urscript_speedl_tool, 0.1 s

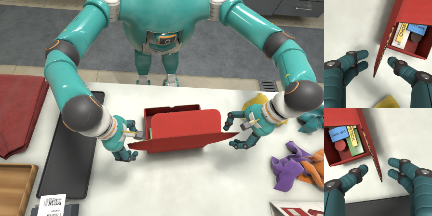R -49 551 140, 35 94 -1, -14 4 -99, 35, tips 0 -26 146, 12 26 147, -12 25 147. L 266 552 178, -32 94 -9, -39 -4 92, 34, tips 0 26 145, 12 -25 146, -12 -25 147. Base. Camera 742, 6 90 43, 100 -7 0

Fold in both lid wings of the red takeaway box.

speedl(in_tool([0.000, 0.000, 0.000, 0.00, 0.00, 0.00]), a=5) # right
rq_move(201) # right
set_thumb([0.000, 0.025, 0.000]) # right
set_index([0.000, -0.025, 0.000]) # right
set_middle([0.000, -0.025, 0.000]) # right
speedl(in_tool([0.000, 0.000, 0.000, 0.00, 0.00, 0.00]), a=5) # left
rq_move(201) # left
set_thumb([0.000, -0.020, 0.000]) # left
set_index([0.000, 0.022, 0.000]) # left
set_middle([0.000, 0.025, 0.000]) # left
set_base([0.000, 0.000, 0.00])
